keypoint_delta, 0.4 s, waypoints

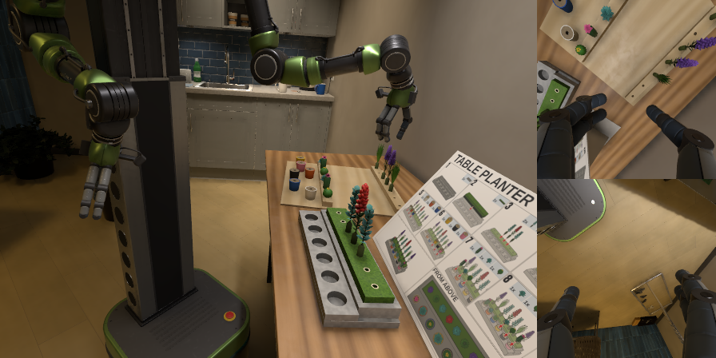R -367 334 583, -18 93 -31, 41 -22 -89, 126, tips 0 -75 146, 12 74 147, -12 74 147. L 390 210 874, 0 100 -1, 86 1 51, 53, tips 0 36 146, 12 -35 146, -12 -34 147. Base. Camera 453, 3 40 92, 100 -6 0

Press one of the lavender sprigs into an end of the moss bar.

R500500500i500500500m500500500 L570523653504499506499501497t500500500i500499500m500500500 B500500500
